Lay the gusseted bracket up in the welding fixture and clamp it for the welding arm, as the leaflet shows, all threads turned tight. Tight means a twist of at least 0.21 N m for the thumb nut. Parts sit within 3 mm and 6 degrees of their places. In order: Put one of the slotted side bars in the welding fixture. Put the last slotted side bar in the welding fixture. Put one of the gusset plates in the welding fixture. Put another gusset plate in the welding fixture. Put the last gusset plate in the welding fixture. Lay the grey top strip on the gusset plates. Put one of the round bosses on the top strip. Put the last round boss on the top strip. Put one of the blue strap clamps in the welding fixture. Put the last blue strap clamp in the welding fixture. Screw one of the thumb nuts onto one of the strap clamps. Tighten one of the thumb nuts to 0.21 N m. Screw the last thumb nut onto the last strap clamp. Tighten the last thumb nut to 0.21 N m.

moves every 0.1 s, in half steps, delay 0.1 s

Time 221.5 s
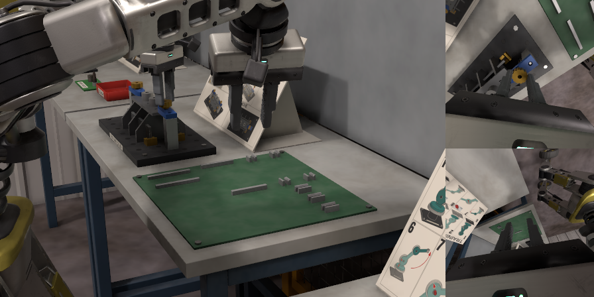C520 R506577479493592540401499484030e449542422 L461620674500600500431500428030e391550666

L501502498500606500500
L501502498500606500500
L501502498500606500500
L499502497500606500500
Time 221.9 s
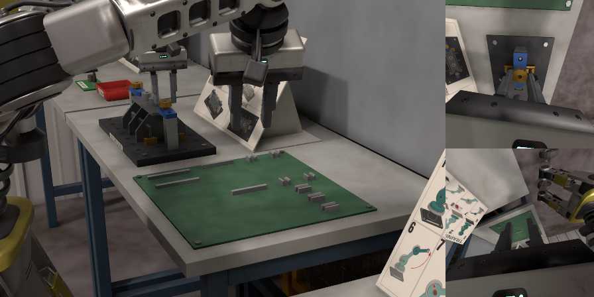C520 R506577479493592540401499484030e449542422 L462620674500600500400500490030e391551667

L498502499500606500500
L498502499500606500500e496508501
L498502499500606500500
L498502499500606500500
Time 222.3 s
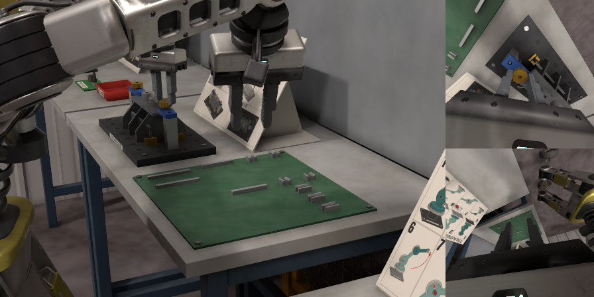C520 R506577479493592540401499484030e449542422 L462620674500600500432500573030e391552667

L498502499500606500500
L498502499500606500500
L498502499500606500500
L498502499500606500500
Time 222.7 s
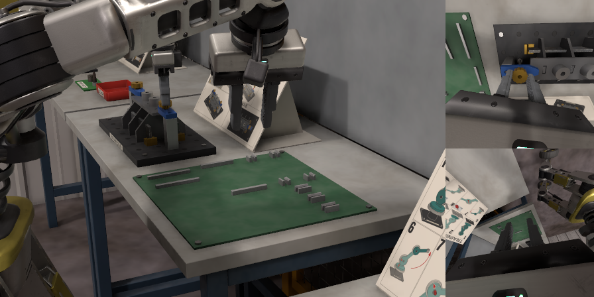C520 R506577479493592540401499484030e449542422 L462620674501600500496500600030e391552667

L498502499502606501500e496510501
L498502499502606501500
L498500499500606500500
L498500499500606500500
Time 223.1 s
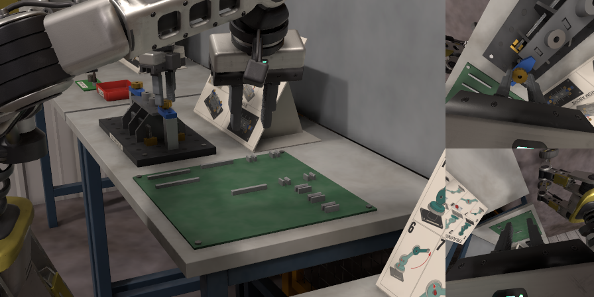C520 R506577479493592540401499484030e449542422 L462620674500600500570500572030e390554667

L497500501500606500500
L499500502500606500500
L500500500502604501500
L500500500502604501500
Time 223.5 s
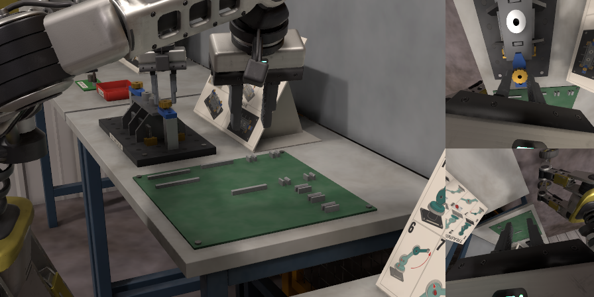C520 R506577479493592540401499484030e449542422 L462620674500600500599500489030e391554667

L500500500500606500500
L500500500500606500500e496508501
L500500500500606500500
L500500500500598500500
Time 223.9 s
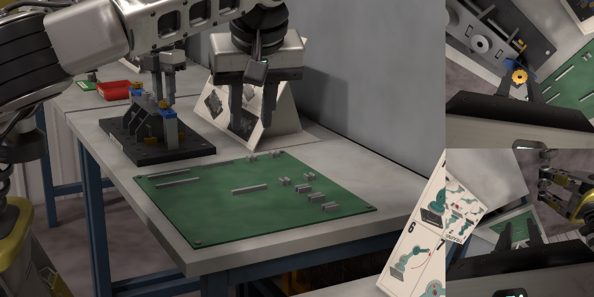C520 R506577479493592540401499484030e449542422 L461620674500600500568500427030e390554667

L500500500500560500500
L500500500500522500500
hold
hold
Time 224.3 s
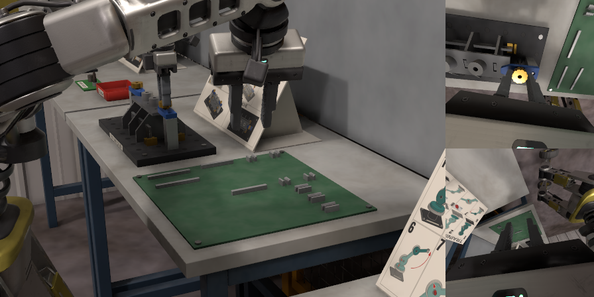C520 R506577479493592540401499484030e449542422 L461620674500600500527500404030e390555667

L500500500500454500512
L500500500500408500500
L500500500500392500500
L500500500500392500500
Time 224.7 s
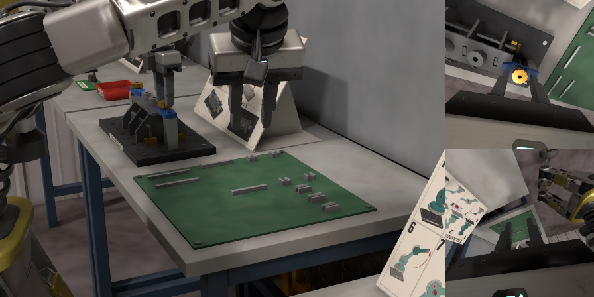C520 R506577479493592540401499484030e449542422 L461620674500600500558500418042e390554667

L500500500500392500500e502502501
L500500500500392500500
L500500500500392500500
L500500500500392500500
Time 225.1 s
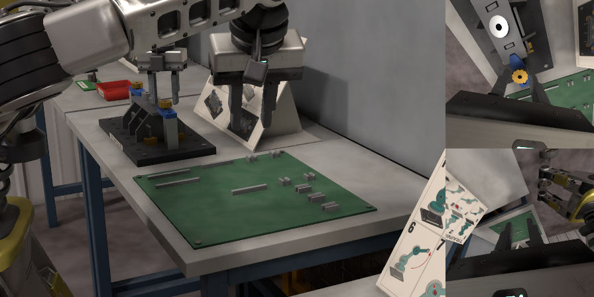C520 R506577479493592540401499484030e449542422 L461620674500600500600500498042e391553667

L500500500501392498500e498502499
L500500500501392498500
L500500500500392500500
L500500500498392499500
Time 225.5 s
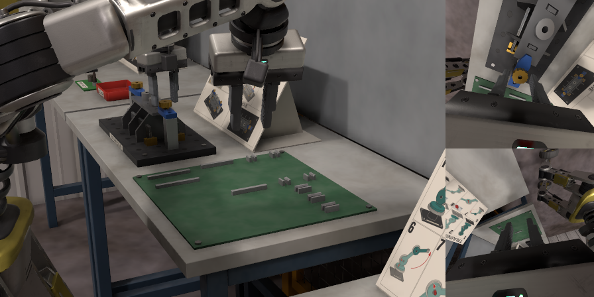C520 R506577479493592540401499484030e449542422 L461620674500600500569500572042e391553667

L500500500498392499500
L500500500500390500500
L500500500500392500500e502502501
L500500500500392500500
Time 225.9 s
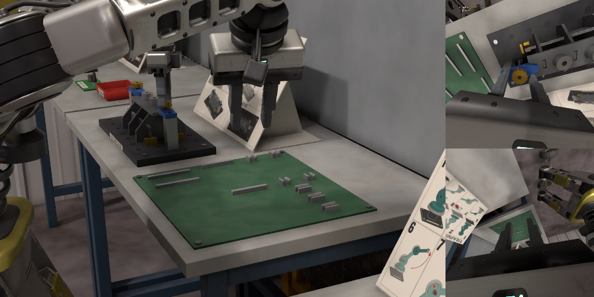C520 R506577479493592540401499484030e449542422 L461620674500600500493500600042e391553667

L500500500500392500500
L500500500500392500500
L500500500500392500500
L500500500500392500500
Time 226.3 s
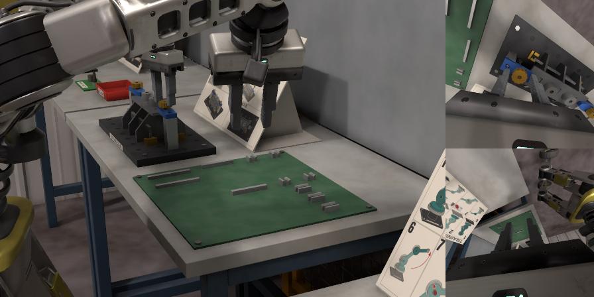C520 R506577479493592540401499484030e449542422 L461620674500600500428500570042e391552667

L500500500500392500500e502502501
L500500500500392500500
L500500500500392500500
L500500500500392500500
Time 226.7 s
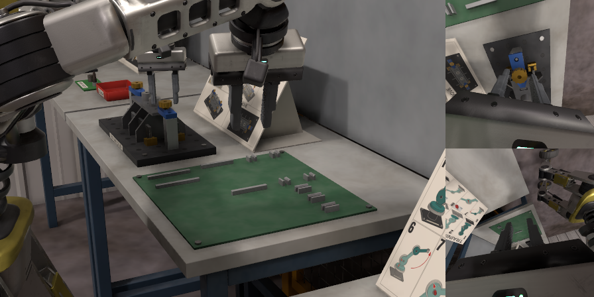C520 R506577479493592540401499484030e449542422 L461620674500600500400500494042e391551667

L500500500498392499500
L500500500498392499500e500502500
L500500500500392500500
L500502500500398500500
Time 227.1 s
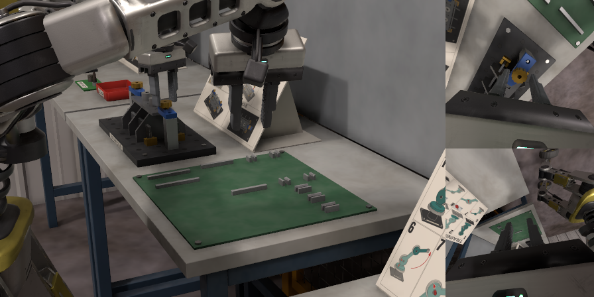C520 R506577479493592540401499484030e449542422 L462620674501600500445500416042e391551666

L500506500500438500500
L500510500500480500500
hold
hold
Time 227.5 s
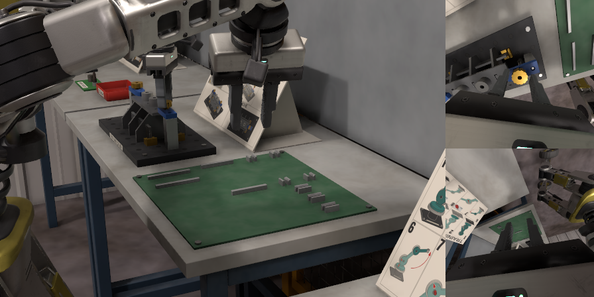C520 R506577479493592540401499484030e449542422 L461622674500600500481500402042e391550666

L500500500500500500500
hold
L500500500500508500460
L500500500500546500460
L500500500500586500460
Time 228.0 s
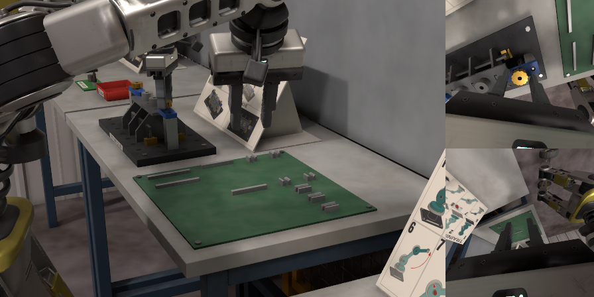C520 R506577479493592540401499484030e449542422 L461622674501600500474500404031e391550666

L500500500500604500500
L500500500500608500500e499510502
L500500500500610500500
L501500498500610500500
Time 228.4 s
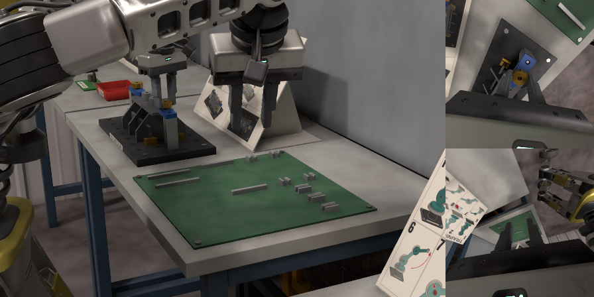C520 R506577479493592540401499484030e449542422 L461622674500600500413500451031e391551667

L501500498502608501500
L498500499500608500500
L498500499500608500500
L498500499500608500500
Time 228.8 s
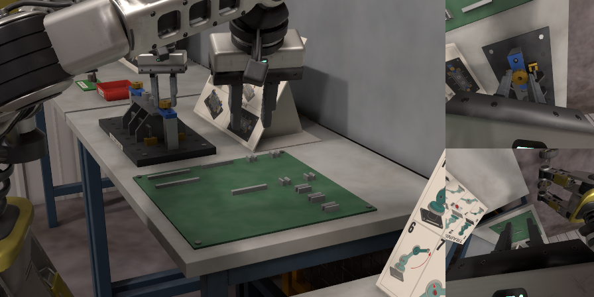C520 R506577479493592540401499484030e449542422 L462622674500600500405500531031e391551667

L498500499500608500500e497508501
L498500499500608500500
L498500499500610500500
L498500499500610500500
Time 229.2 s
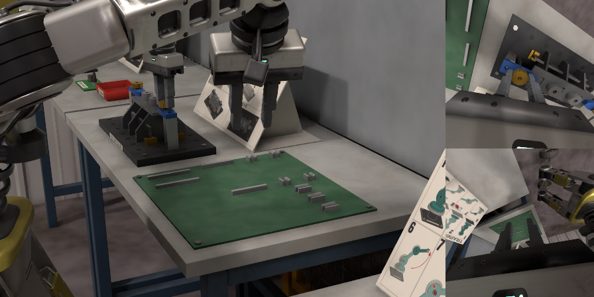C520 R506577479493592540401499484030e449542422 L462622674500600500459500591031e391553667

L498500499500608500500
L498500499500608500500
L498500499500608500500e494506500
L498498499500608500500
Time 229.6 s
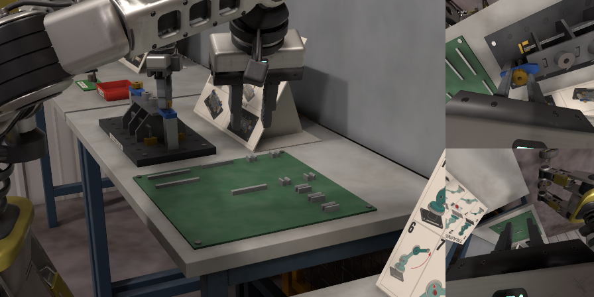C520 R506577479493592540401499484030e449542422 L462622674500600500540500592031e391553667

L498498499500608500500
L498498499501608498500
L498498499501608498500
L500498500500608500500
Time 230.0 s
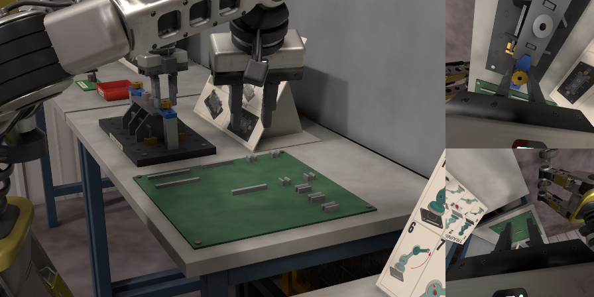C520 R506577479493592540401499484030e449542422 L462622674500600500595500532031e391553667

L500498500500608500500
L500498500501608498500e494508500
L500498500500610500500
L500498500500610500500
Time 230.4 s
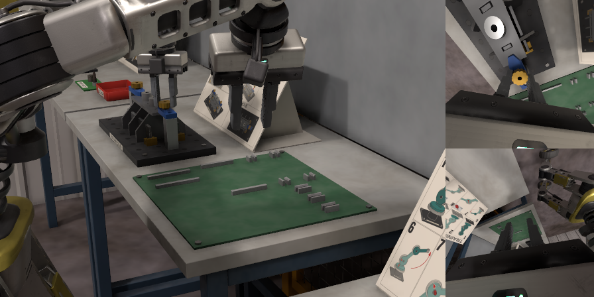C520 R506577479493592540401499484030e449542422 L461622674500600500592500462031e391554667

L500498500501608498500
L500498500500600500500
L500498500500562500500
L500498500500522500500
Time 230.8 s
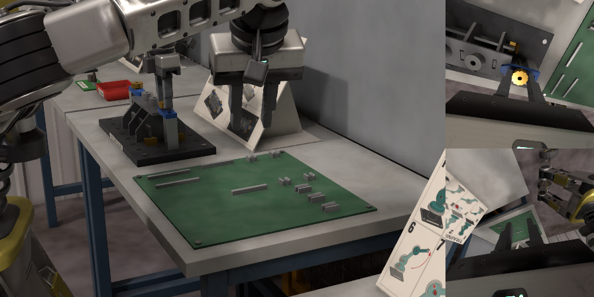C520 R506577479493592540401499484030e449542422 L461622674500600500530500405031e391554667

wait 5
L500496500
hold
hold
L500496500500454500511
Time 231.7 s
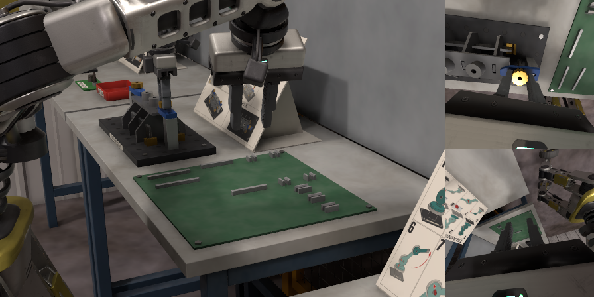C520 R506577479493592540401499484030e449542422 L461622674500600500526500404031e391554667

L500496500500408500500
L500496500500392500500e500502500
L500502500500390500500
L500502500500392500500
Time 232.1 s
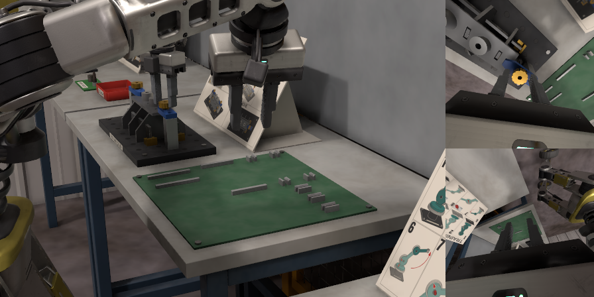C520 R506577479493592540401499484030e449542422 L461621674500600500580500440042e391554667

L498500499500392500500
L498500499500392500500
L501500498500392500500
L501500498498392499500e500502500
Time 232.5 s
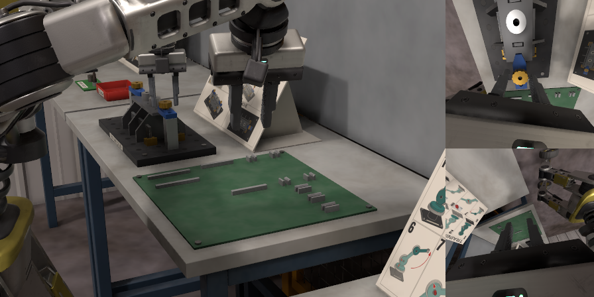C520 R506577479493592540401499484030e449542422 L461621674500600500596500529042e391553667

L500500500498392499500
L500500500500392500500
L500500500500392500500
L500500500500392500500e500500500
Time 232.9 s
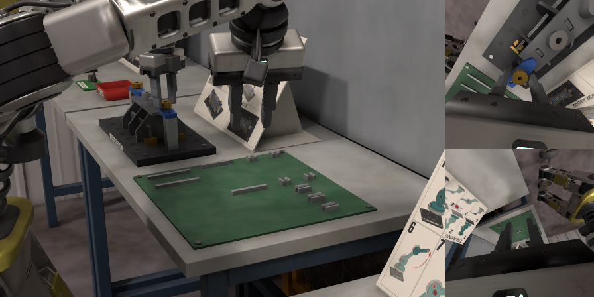C520 R506577479493592540401499484030e449542422 L461621674500600500544500590042e391553667

L500500500500392500500
L500500500500392500500
L500500500500392500500
L500500500500392500500e500502500
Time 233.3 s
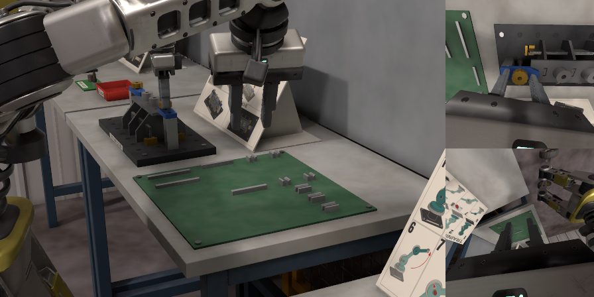C520 R506577479493592540401499484030e449542422 L461621674500600500463500593042e391552667

L500500500500392500500
L500500500500392500500
L500500500500392500500
L500500500500392500500
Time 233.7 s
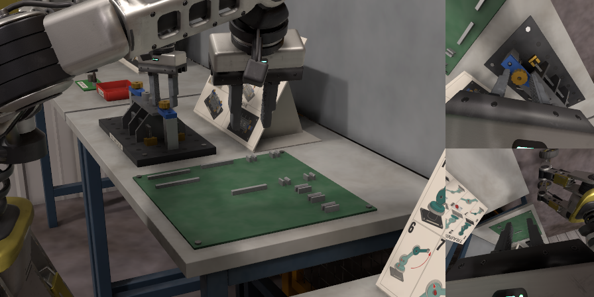C520 R506577479493592540401499484030e449542422 L461621674501600500406501535042e391552667

L500500500500392500500
L500500500500392500500e502500501
L500500500500390500500
L500500500500390500500
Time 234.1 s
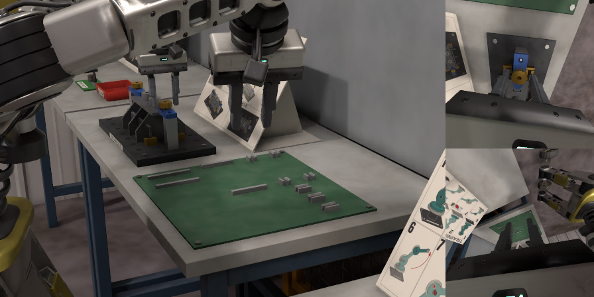C520 R506577479493592540401499484030e449542422 L461621674500600500411501454042e391551667

L500500500498392499500
L500500500498392499500e500502500
L500500500500400500500
L500500500500438500500
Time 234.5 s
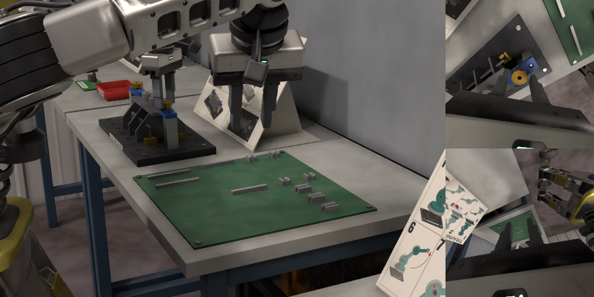C520 R506577479493592540401499484030e449542422 L461621674500600500472500404042e391551666

hold
hold
L500500500500500500500
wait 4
L500502500
hold
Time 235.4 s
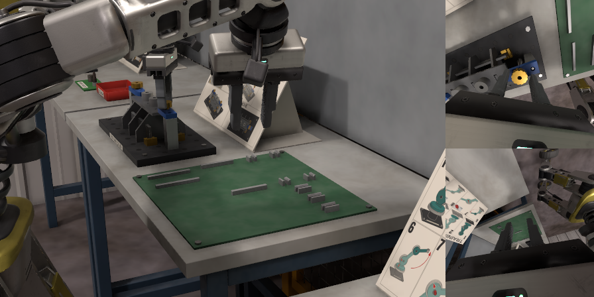C520 R506577479493592540401499484030e449542422 L461621674501600500481500402042e391550666

L500502500
hold
hold
L500500500500546500460
L500500500500592500460
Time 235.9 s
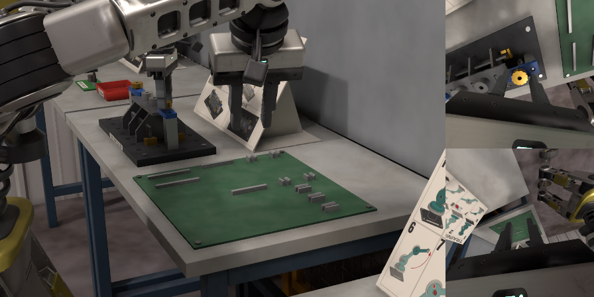C520 R506577479493592540401499484030e449542422 L461622674501600500476500403042e391550666

L500500500500608500460
L500500500502608501500
L500500500502608501500e499510502
L500500500500608500500
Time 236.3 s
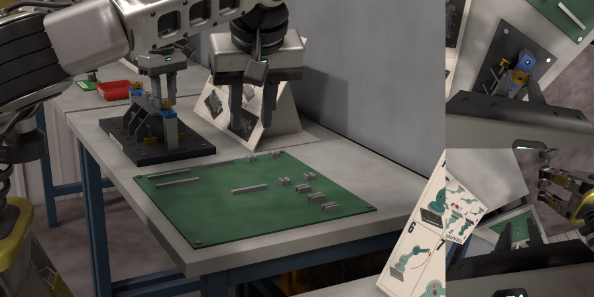C520 R506577479493592540401499484030e449542422 L461622674500600500413500451031e391551667

L500500500500608500500
L500500500500610500500
L500500500500610500500
L498500499500608500500
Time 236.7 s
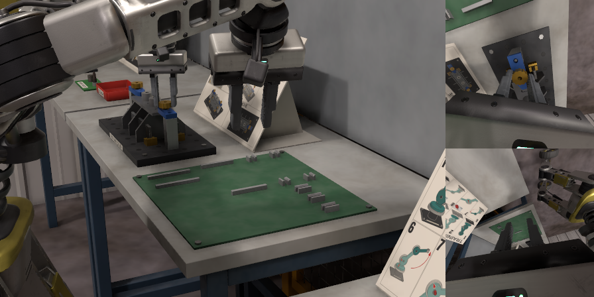C520 R506577479493592540401499484030e449542422 L462622674500600500405500532031e391552667

L498500499500608500500
L498498499500608500500e497508501
L498498499500608500500
L498498499500608500500
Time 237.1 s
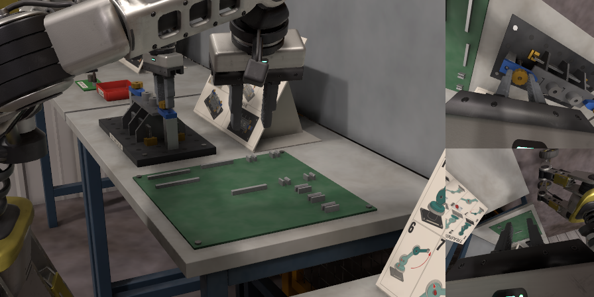C520 R506577479493592540401499484030e449542422 L462622674500600500459500591031e391553667

L498498499500608500500
L498498499500608500500
L498498499500608500500
L498498499500610500500e500504500
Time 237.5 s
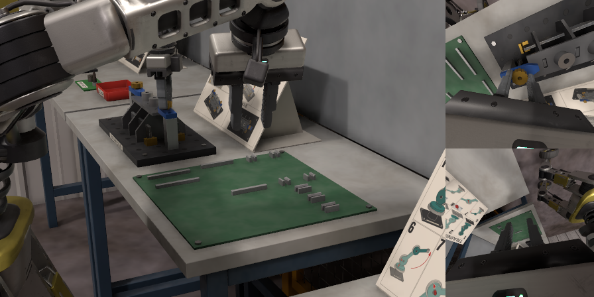C520 R506577479493592540401499484030e449542422 L462622674500600500540500592031e391553667

L498498499501610498500
L498498499501608498500
L500498500502608501500
L500498500502608501500e499508502
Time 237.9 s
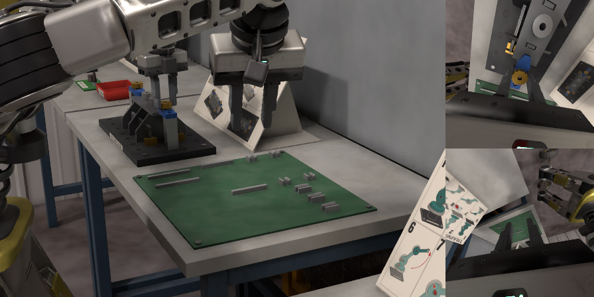C520 R506577479493592540401499484030e449542422 L462622674500600500595500532031e391553667

L500498500500608500500
L500498500500608500500
L500498500500608500500
L500498500500608500500
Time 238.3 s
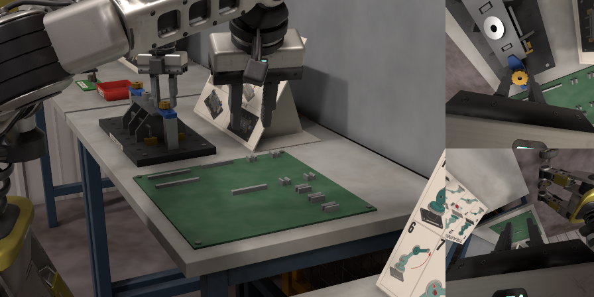C520 R506577479493592540401499484030e449542422 L461622674500600500588500452031e391554667

L500498500500608500500
L500498500500602500500
L500498500500564500500e500504500
hold
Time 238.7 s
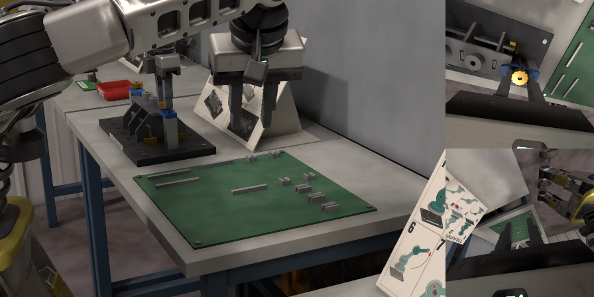C520 R506577479493592540401499484030e449542422 L461622674500600500530500405031e391554667

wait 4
L500496500
hold
hold
L500496500500454500511
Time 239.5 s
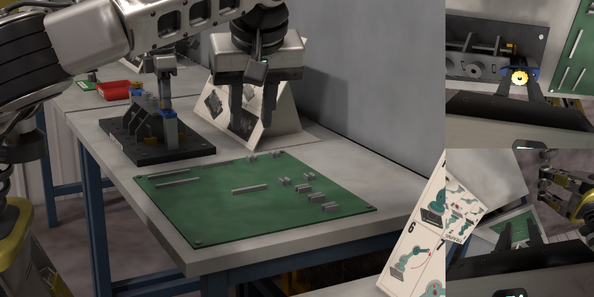C520 R506577479493592540401499484030e449542422 L461622674500600500526500404031e391554667

L500496500500408500500
L498498499500394500500
L500500500500392500500e496504501
L501500498498392499500
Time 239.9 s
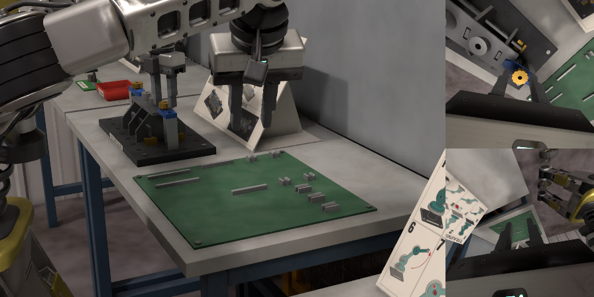C520 R506577479493592540401499484030e449542422 L461621674500600500586500448042e391554667

L500502500498392499500
L500502500500390500500
L500500500500392500500
L500500500500392500500
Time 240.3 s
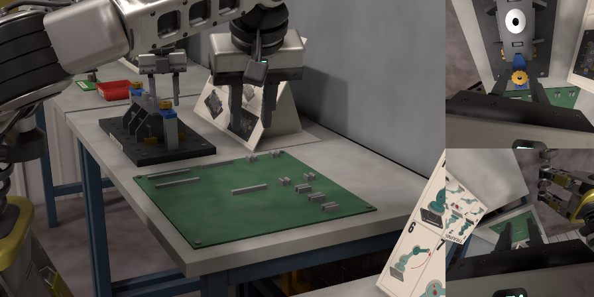C520 R506577479493592540401499484030e449542422 L462622674500600500596500528042e391553667

L500500500500392500500
L500500500500392500500e500502500
L500498500500392500500
L500498500498392499500
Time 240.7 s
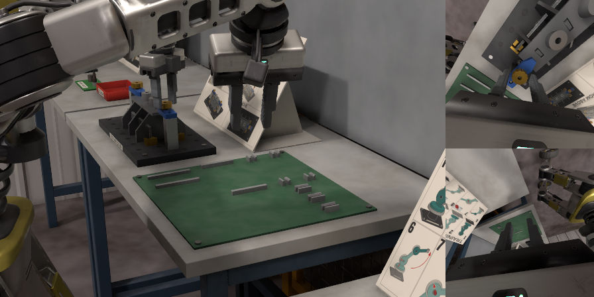C520 R506577479493592540401499484030e449542422 L461622674500600500553500585042e391553667

L500500500500392500500
L500502500500392500500
L501500498500392500500e500500500
L500498500500392500500
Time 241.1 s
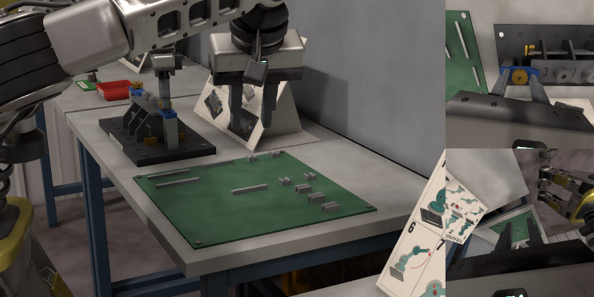C520 R506577479493592540401499484030e449542422 L461621674500600500463500593042e391552667

L500500500500392500500
L500500500500392500500
L500500500500392500500e500500500
L500500500500392500500
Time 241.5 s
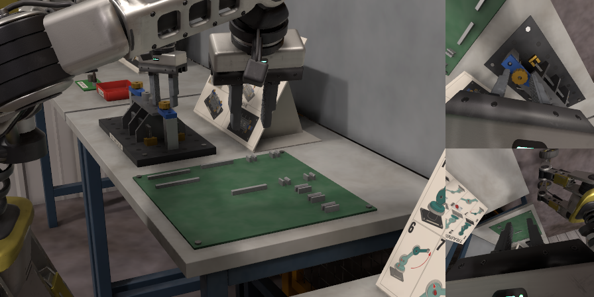C520 R506577479493592540401499484030e449542422 L461621674500600500411500545042e391551667

L500502500500392500500
L500502500500392500500
L500500500500390500500e502502501
L500498500500390500500
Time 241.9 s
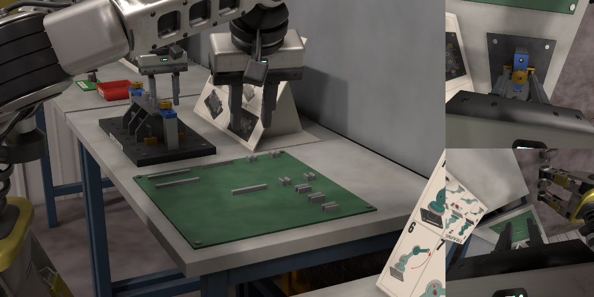C520 R506577479493592540401499484030e449542422 L462622674500600500407500464042e391551667

L500500500500392500500
L500500500500392500500
L500500500498400499500
L500500500498438499500
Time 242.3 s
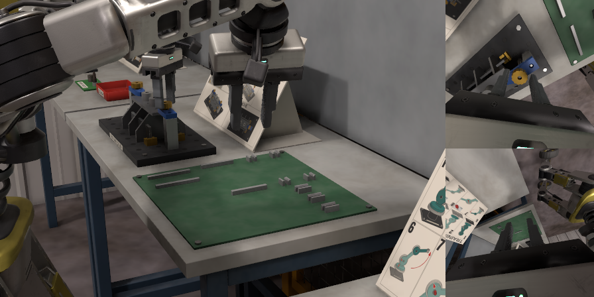C520 R506577479493592540401499484030e449542422 L462621674500600500471500404042e392550666

hold
hold
L500500500500500500500
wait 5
L500502500
hold
